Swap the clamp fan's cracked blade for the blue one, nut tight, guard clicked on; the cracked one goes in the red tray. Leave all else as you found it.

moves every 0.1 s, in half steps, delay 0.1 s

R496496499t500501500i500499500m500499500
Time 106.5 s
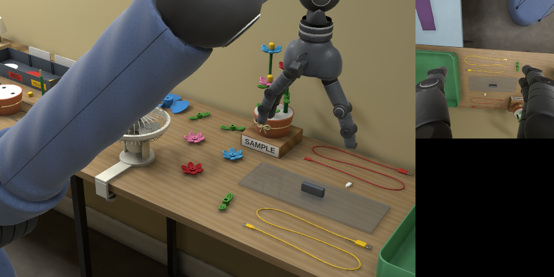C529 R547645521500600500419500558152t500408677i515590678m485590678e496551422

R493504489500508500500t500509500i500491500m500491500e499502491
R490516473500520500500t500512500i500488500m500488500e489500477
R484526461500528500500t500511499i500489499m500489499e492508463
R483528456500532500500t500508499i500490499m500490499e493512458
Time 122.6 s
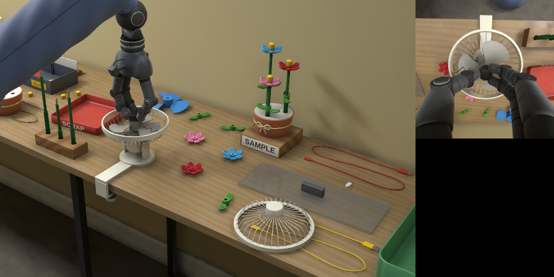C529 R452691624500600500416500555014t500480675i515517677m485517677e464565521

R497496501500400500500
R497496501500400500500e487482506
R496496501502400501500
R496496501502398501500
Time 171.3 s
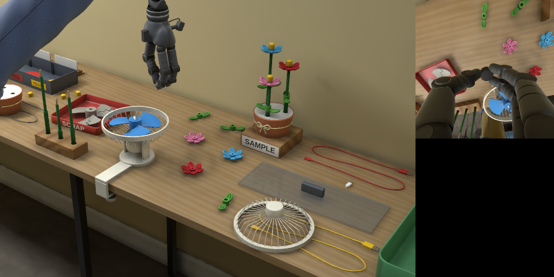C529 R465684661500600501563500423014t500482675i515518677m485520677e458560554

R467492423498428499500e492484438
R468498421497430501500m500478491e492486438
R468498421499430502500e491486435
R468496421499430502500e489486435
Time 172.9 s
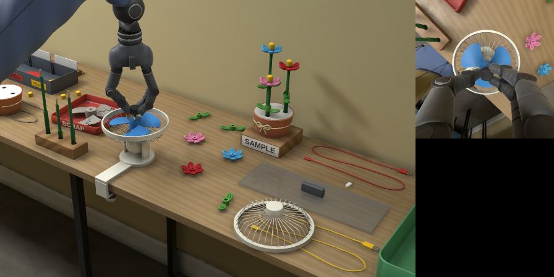C529 R451687624500600500598500518014t500482675i515518677m485520677e455555522

hold
R496500499
R496502501
R496506501
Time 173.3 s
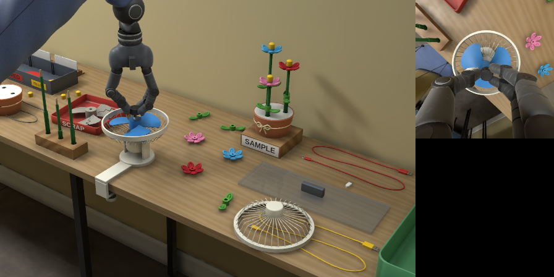C529 R451687624500600500598500518014t500482675i515518677m485520677e455555522

R498508499
R499510497
R499508497
R497508497
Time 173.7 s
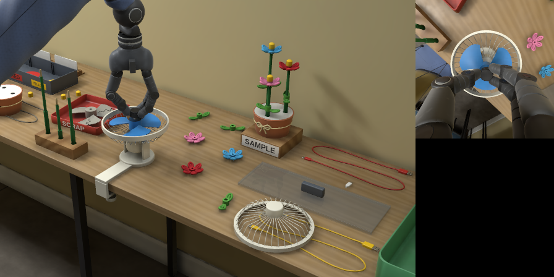C529 R451690624500600500598500518014t500482675i515518677m485520677e456556523

R496506499
hold
R498500499
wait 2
R498500499500540500500t500530484i500476489m500473487
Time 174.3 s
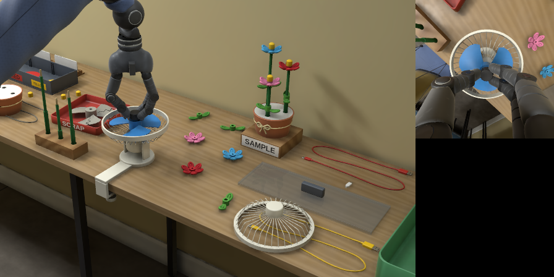C529 R451691624500600500598500518014t500482675i515517677m485519677e457557524

R499500502500580500500t500532483i500474489m500471487
R499500502502600501500
R499500502502600501500i500475489m500472487
R500500500500602500500
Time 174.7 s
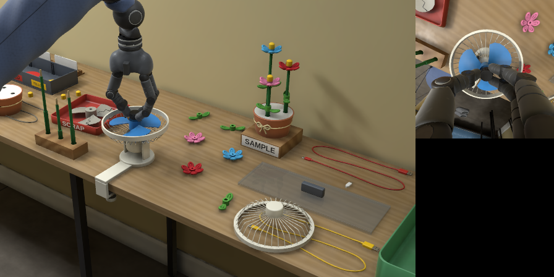C529 R451691625500600500597500474013t500482675i515517677m485519677e459560523

R500500500500602500500
R500500500500602500500
R500498500500602500500
R501498498500600500500e518522498
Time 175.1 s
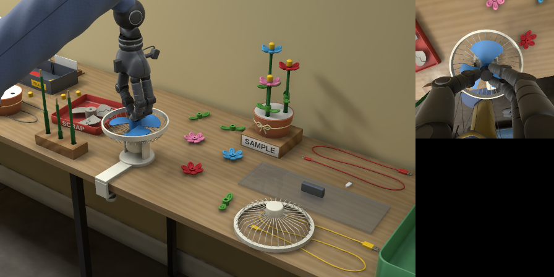C529 R452691625501600500555500416013t500482675i515517677m485519677e463564522

R499500497502600501500
R499498497502602501500
R499498496500604500500
R499498496500602500500
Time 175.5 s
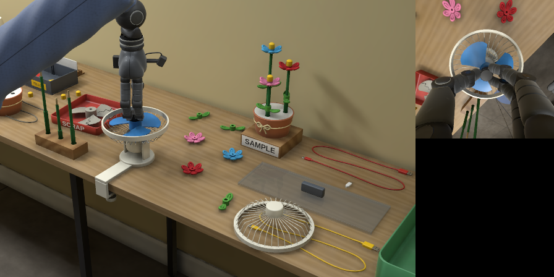C529 R452691625500600500486500401013t500482675i515517677m485519677e466568521

R498498495500602500500
R498498495502602501500e515524494
R497498497500604500500
R495498496500604500500
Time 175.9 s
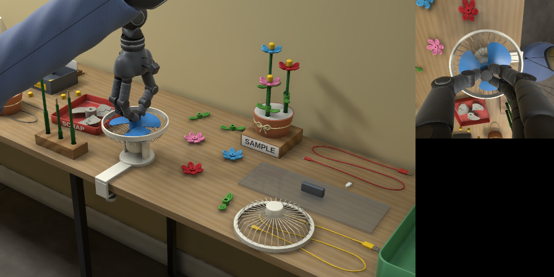C529 R453691625500600500424500435013t500482675i515516677m485519677e469572520

R495498496500602500500
R495498496500602500500
R495498496500602500500
R495496496500604500500
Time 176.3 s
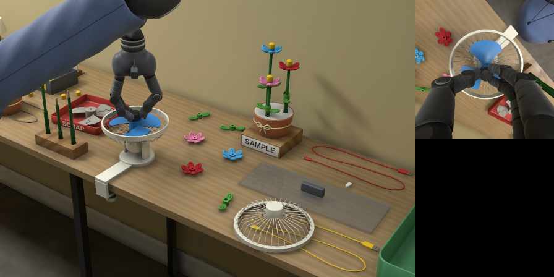C529 R453691624500600500400500503013t500482675i515516677m485518676e472576520

R494496498501602498500
R492496497501602498500
R492496499500602500500e511518499
R494496500500602500500e511518499
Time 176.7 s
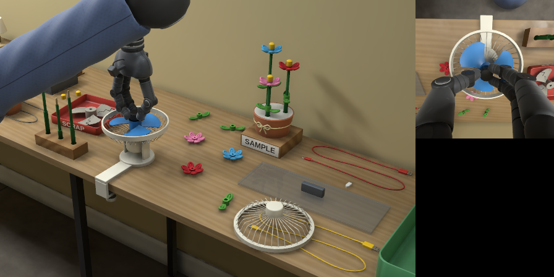C529 R452691623500600500428500570013t500482675i515516677m485519677e474581519

R494496500500602500500
R494496500500600500500e491486501
R493496502500596500500e485472501
R493496502500596500500
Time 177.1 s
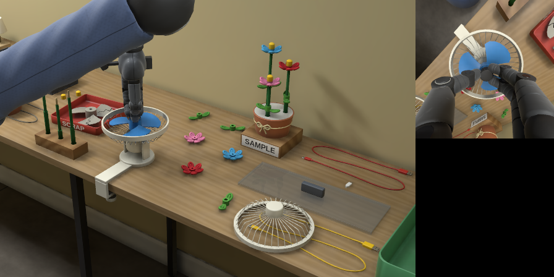C529 R452691623500600500492500600013t500482675i515516677m485518676e475581519

R495496502500598500500t500531483i500477490m500473487
R497496501500580500500t500516494i500489496m500486495e504506499
R497494501500546500500t500499500i500499500m500500501e492488499
R500492500500524500500t500499500i500501500m500502500e486478497
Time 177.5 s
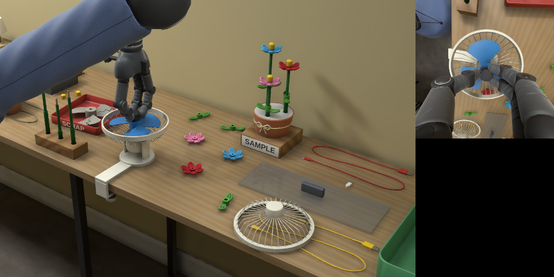C529 R451691624500600500554500584014t500481675i515516677m485519677e474580520

R501492498500514500500t500498500i500503500m500503500e486478497
R501494498500484500500t500498499i500504499m500503499e488480498
R501494498503440499500t500496500i500507500m500505500
R501496498502410501500t500495500i500507500
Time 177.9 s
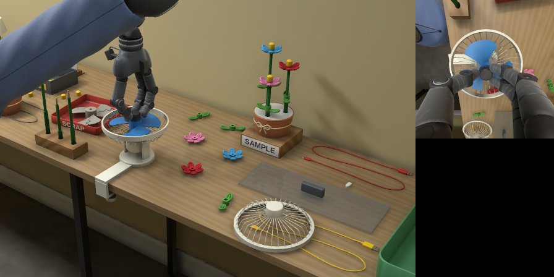C529 R451690624500600499559501581021t500477676i515520677m485522677e471575520

R501496498500400500500t500495501i500505501m500503501e489484501
R500496500500398500500t500497501
R498496499501396498500
R499496497500398500500
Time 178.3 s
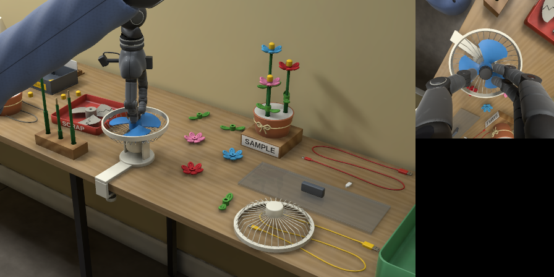C529 R452690624500600500495500600031t500472676i515526678m485526678e468571520

R499496497500402500500e489484502
R498498499500406500500e499498502
R498498499500404500500
R499498502500402500500
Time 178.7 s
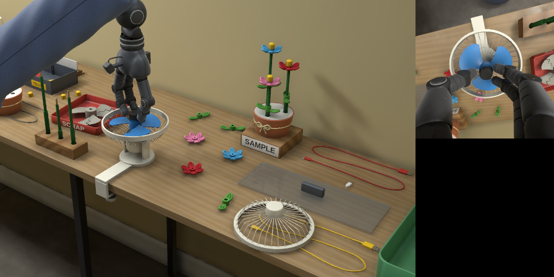C529 R452690624500600500431500572032t500472677i515526678m485526678e466568520

R498496499500400500500
R496496499502398501500
R498496499502398501500
R498496499501400498500
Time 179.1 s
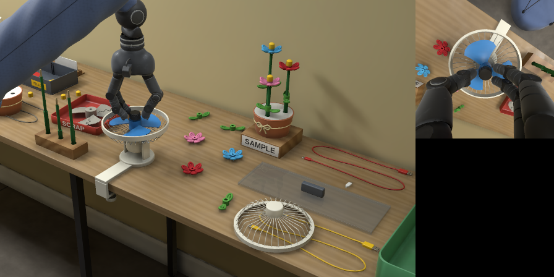C529 R452690624500600500400500508032t500472677i515526678m485526678e464565521

R497498501501398498500
R496498501500398500500e485482506
R498496499500398500500
R498496499500398500500
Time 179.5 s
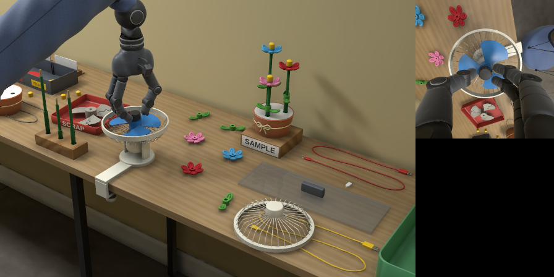C529 R452690625500600500420500440032t500472677i515526678m485526678e461561522

R496496499502398501500
R497498497502398501500e486484504
R497496497500400500500
R496496499500400500500
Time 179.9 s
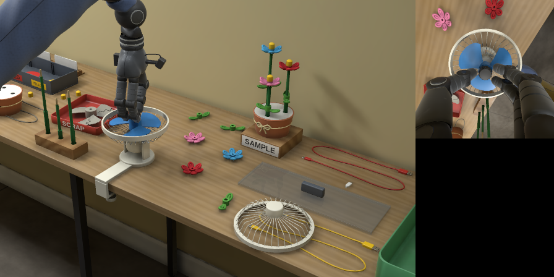C529 R452690624500600500481500402032t500472677i515526678m485526678e457557523

R496496501500398500500
R497498497502398501500
R497496497502398501500
R497496497500400500500e483482507
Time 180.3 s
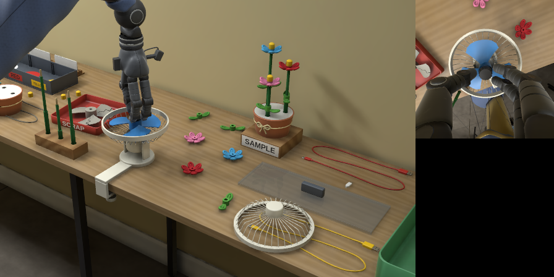C529 R452690625500600500552500415032t500472677i515526678m485526678e453553525

R497496497500398500500
R497498497500400500500t500503500i500498500m500498500
R497498497502428501500t500506500i500490500m500490500
R499498497502462501500e510510497
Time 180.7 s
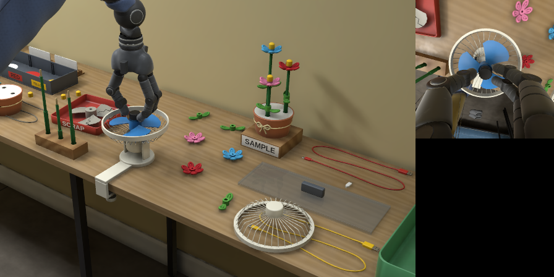C529 R451690624500600500596500471031t500472677i515526678m485526678e449549526

R499496497500486500500t500505500i500495500m500496500
R498496499500496500500t500506500i500501500
Rt500511496i500492497m500493497
Rt500524489i500480492m500481493
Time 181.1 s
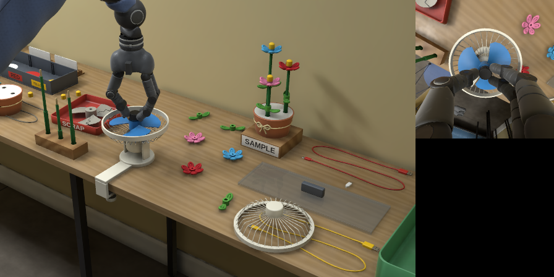C529 R452690624500600500599500488020t500477677i515520678m485519678e449549526

R499498497501502498500t500531483i500473488m500474488
R499496497501532498500t500529485i500476490m500476490
R500494500500572500500i500476490
R500494500500596500500t500528486i500477490m500478491
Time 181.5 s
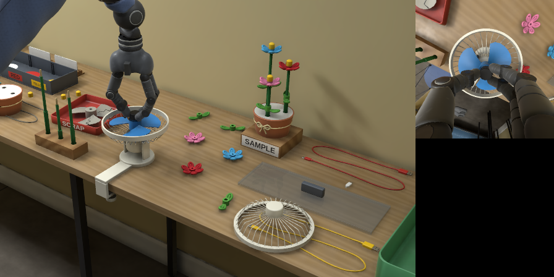C529 R451691624500600500598500481014t500480676i515518677m485517677e450550526

R500494500500602500500
R500494500500602500500t500528486i500478491m500479491
R501494498500602500500
R501494498500602500500t500527487i500479491m500480492
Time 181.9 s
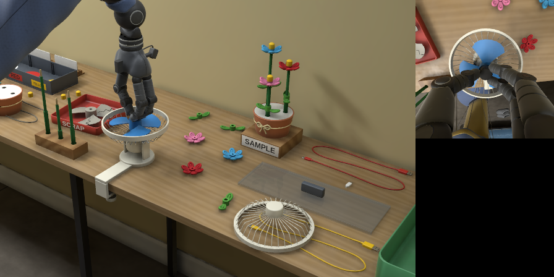C529 R452691625500600500563500422014t500480676i515517677m485516677e454555524

R501494498498604499500
R499494497498604499500
R499496497499602497500t500526487e518518498
R499494496501602498500t500526488i500480492
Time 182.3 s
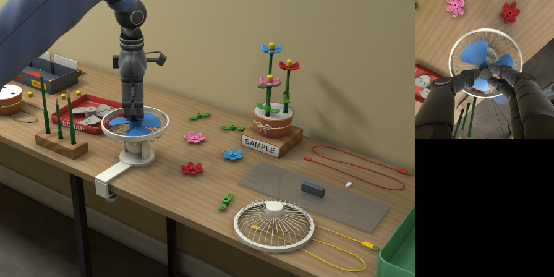C529 R452691625500600500494500400014t500480676i515517677m485516677e459559523

R499494496500600500500
R499496496500602500500
R499494496500602500500e517520500
R498494495498602499500
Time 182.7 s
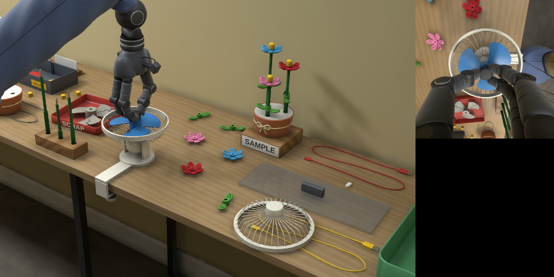C529 R452691625500600500429500429014t500480676i515517677m485516677e463564521

R498496495500602500500t500525488m500481492
R498496495500602500500
R498494495500600500500t500524489i500481493m500482493
R497494497499600502500e515522501
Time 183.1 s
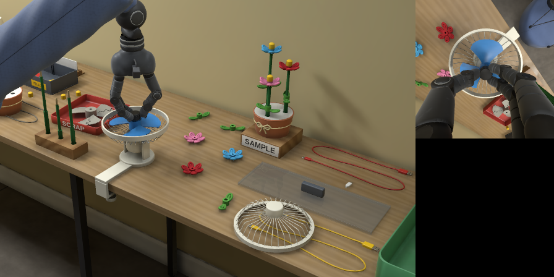C529 R452691624500600501400500494014t500480676i515517678m485516678e466568520

R497494497499602502500
R497494497500602500500
R495496496500602500500t500523490i500482493m500483493
R495496496500600500500
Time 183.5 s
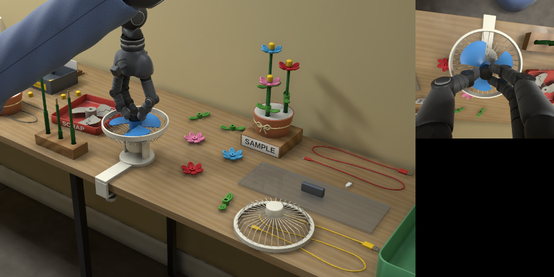C529 R452691624500600500422500562015t500480676i515517678m485517678e469572519

R496496499500602500500t500522490i500483493e512518502
R496496499500600500500t500521490
R496494499500600500500m500484493
R496496499500602500500
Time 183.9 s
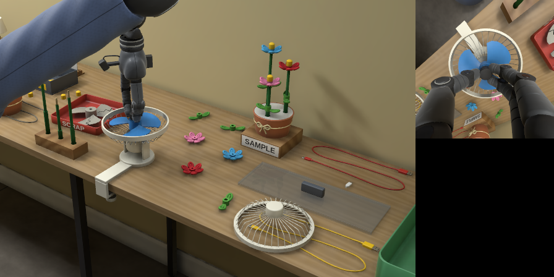C529 R452691624500600500482500598015t500480676i515517678m485517678e471575519

R496496499500602500500
R496494499500592500500t500515494i500488496m500489496e508512501
R498494499500558500500t500504499i500497499m500497499e497496501
R498496499500530500500t500499500i500501500m500501500e489482502
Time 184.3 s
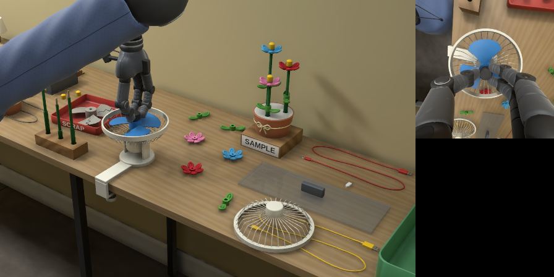C529 R452691624500600500551500586015t500479676i515517678m485516678e473579519

R498496499500516500500t500498500i500502500m500502500e485478501
R499496497500500500500t500497500i500504500m500503500e485480499
R499496497500458500500t500495500i500507500m500506500e489484501
R499496497500418500500t500494500i500508500m500509500
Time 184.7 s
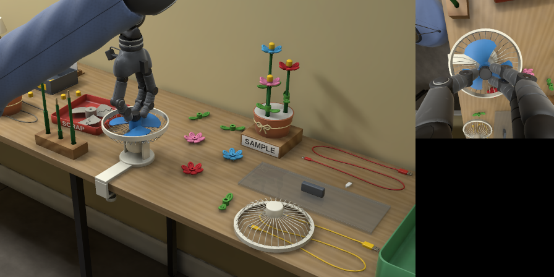C529 R452691624500600500562500578021t500476677i515520678m485519678e470574520

R498496499500400500500t500497500m500507500
R498498499500398500500i500502500m500503500e489486501
R498498499500398500500
R499496497502398501500
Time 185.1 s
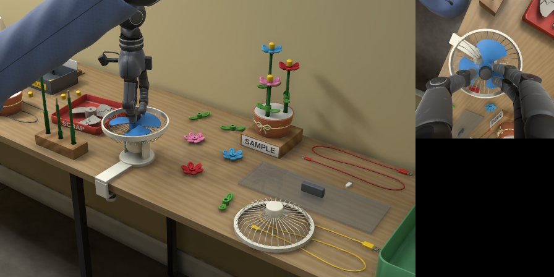C529 R452691624500600500502500600033t500471677i515527678m485527678e467570520

R501496498500400500500e503504497
R501496498500404500500
R497498501500406500500
R498496499500402500500
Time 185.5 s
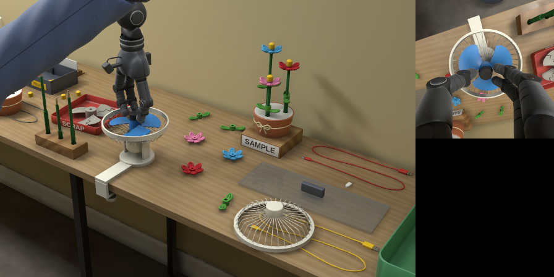C529 R452691624500600500436500577032t500472677i515527678m485527678e466569520

R496496499500398500500
R498496499500398500500
R498498499501400498500e487482506
R497498501502398501500
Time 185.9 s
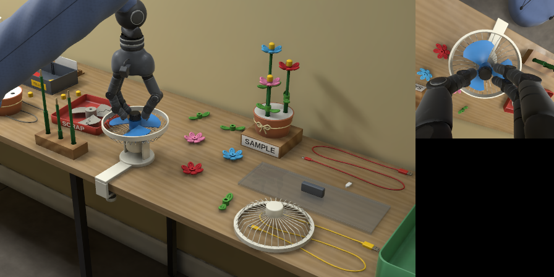C529 R452690624500600499401500516032t500472677i515527678m485527678e464565521

R498496499502398501500
R498496499500398500500e485482506
R498496499501398498500
R496496501500398500500
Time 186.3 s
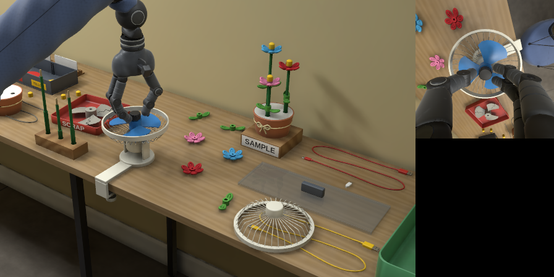C529 R452691624500600500416500446032t500472677i515527678m485527678e460561522

R496496499500398500500e485482506
R496498499502398501500
R496498499502400501500
R496496499500398500500e485482507
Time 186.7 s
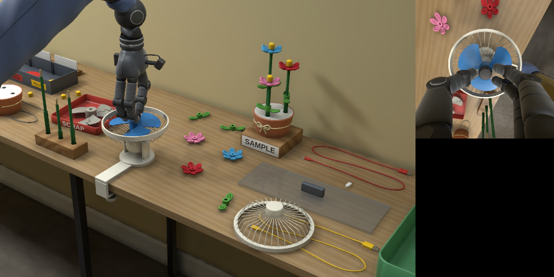C529 R452691624500600500474500403032t500472677i515527678m485527678e456556524

R497496497500398500500
R497496497500398500500
R497496497502400501500e483482507
R497496497502398501500
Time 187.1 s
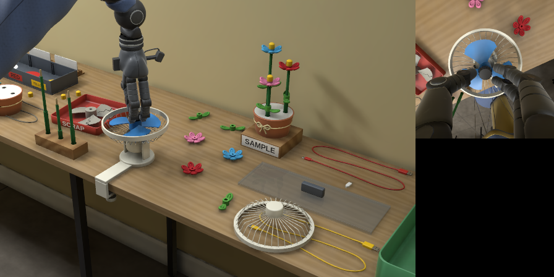C529 R452691624500600500545500411032t500472677i515527678m485527678e452552525

R497496497500398500500
R497498497500400500500
R499498497500414500500t500506500i500494500m500492500
R498498499502448501500m500490500e505506498
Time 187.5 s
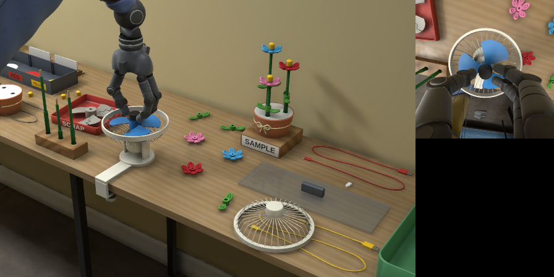C529 R452690624500600499593500464032t500472677i515527678m485527678e448548527

R498496499502476501500t500506500i500494500m500495500e515516493
Rt500506500i500494500m500495500
Rt500505499i500497499m500496499
Rt500515494i500490496m500489496
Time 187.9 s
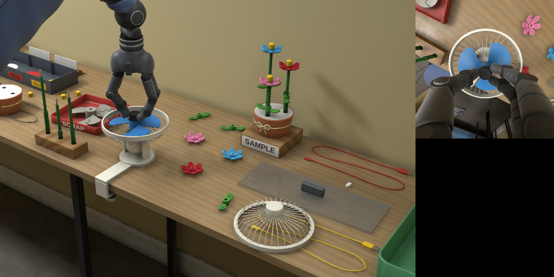C529 R452690624499600500599501489020t500477677i515520678m485519678e448548526

Rt500523489i500483493m500482493
Rt500523489
R499496497501506498500t500524488i500482493m500481492
R499496497501536498500t500527487i500480492m500479491
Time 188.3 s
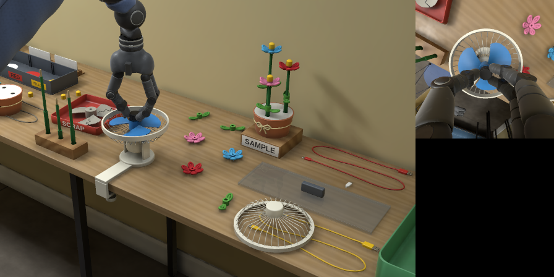C529 R451691624499600500599501488016t500480676i515518677m485517678e448549526

R498496499500574500500t500528486i500479491m500478490
R500496500500596500500
R501496498500602500500
R499496497500602500500
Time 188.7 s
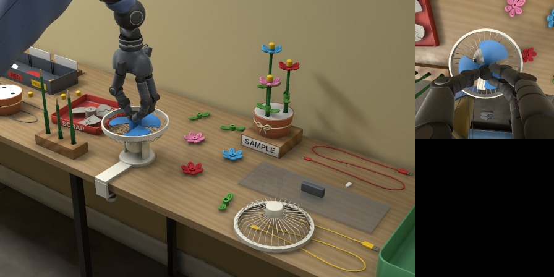C529 R452691624500600500580500440015t500480676i515518677m485517678e451551525

R501496498500602500500t500529485m500478490
R501496498500600500500
R499496497500600500500m500477490e520520498
R499496497500600500500
